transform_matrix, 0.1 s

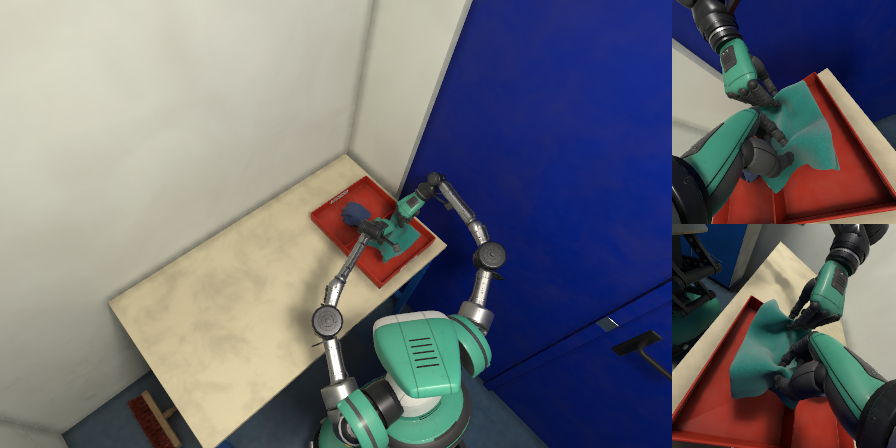R 577 -369 124, 0 2 -100, 0 100 2, 1, tips 16 36 124, 19 59 125, 7 45 62, -10 43 56, -22 42 51. L 558 -250 124, 0 -3 -100, -28 96 -3, 2, tips 15 -36 123, 16 -59 125, 6 -45 63, -10 -43 56, -22 -42 51. Base. Camera 66 444 1481, 40 -36 -84, -55 -83 9
right matrix: -1.000 0.005 0.002 0.577 0.005 1.000 0.020 -0.369 -0.001 0.020 -1.000 0.124; gripper: 0.001; thumb: 0.016 0.036 0.124; index: 0.019 0.059 0.125; middle: 0.007 0.045 0.062; ring: -0.010 0.043 0.056; little: -0.022 0.042 0.051
left matrix: -0.960 -0.279 -0.001 0.558 -0.279 0.960 -0.028 -0.250 0.008 -0.026 -1.000 0.124; gripper: 0.002; thumb: 0.015 -0.036 0.123; index: 0.016 -0.059 0.125; middle: 0.006 -0.045 0.063; ring: -0.010 -0.043 0.056; little: -0.022 -0.042 0.051
base: 0.000 0.000 0.000

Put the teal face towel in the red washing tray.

right matrix: -1.000 0.004 0.002 0.577 0.005 1.000 0.020 -0.369 -0.001 0.020 -1.000 0.124; gripper: 0.000; thumb: 0.018 0.054 0.116; index: 0.019 0.041 0.117; middle: 0.007 0.045 0.063; ring: -0.010 0.043 0.055; little: -0.021 0.041 0.052
left matrix: -0.960 -0.279 0.000 0.558 -0.279 0.960 -0.028 -0.250 0.008 -0.027 -1.000 0.124; gripper: 0.000; thumb: 0.017 -0.054 0.116; index: 0.019 -0.040 0.118; little: -0.021 -0.041 0.051
